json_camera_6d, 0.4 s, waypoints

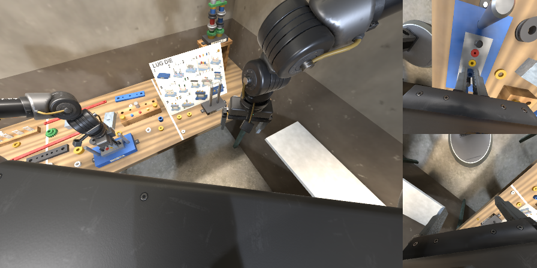R 133 -22 471, 0 48 88, -99 -10 6, 110. L -440 52 699, 0 48 88, -47 -77 42, 14. Base. Camera 700, 0 -48 -88
{"right": {"position": [0.133, -0.022, 0.471], "rotation": [-0.118, 0.870, -0.478, -0.993, -0.104, 0.057], "gripper": 0.110}, "left": {"position": [-0.440, 0.052, 0.699], "rotation": [-0.882, 0.413, -0.227, -0.471, -0.773, 0.424], "gripper": 0.014}, "base": [0.000, 0.000, 0.000]}

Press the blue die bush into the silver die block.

{"right": {"position": [0.133, -0.023, 0.471], "rotation": [-0.118, 0.870, -0.478, -0.993, -0.103, 0.057], "gripper": 0.110}, "left": {"position": [-0.440, 0.053, 0.701], "rotation": [-0.882, 0.413, -0.227, -0.471, -0.773, 0.424], "gripper": 0.024}, "base": [0.000, 0.000, 0.000]}
